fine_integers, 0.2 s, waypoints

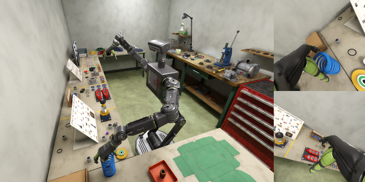R 400 -359 524, 0 0 -100, 98 -20 0, 96, tips 15 -13 123, 24 106 124, 6 106 125, -10 41 66, -22 39 60. L 611 426 154, -1 0 -100, -100 2 1, 96, tips 15 12 123, 24 -106 124, 6 -107 126, -10 -40 66, -21 -39 60. Base. Camera 607 951 929, -30 -80 -51, -94 35 0
40019,-35889,52377,24373,19806,-50,9600,1527,-1264,12289,2416,10589,12400,590,10641,12504,-1003,4060,6625,-2159,3871,5974,61148,42598,15447,21952,-22447,-99,9600,1504,1244,12293,2383,-10604,12407,638,-10677,12554,-962,-4014,6556,-2139,-3883,5952,0,0,0

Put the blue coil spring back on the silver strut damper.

40037,-35884,52369,24373,19806,-57,9600,1533,-1252,12256,2406,10555,12357,583,10626,12469,-1007,4076,6577,-2133,3875,5984,61150,42633,15461,21956,-22445,-94,9210,1504,744,12393,2383,-9704,12507,638,-10177,12454,-964,-4017,6571,-2118,-3883,5954,-2,-6,-3
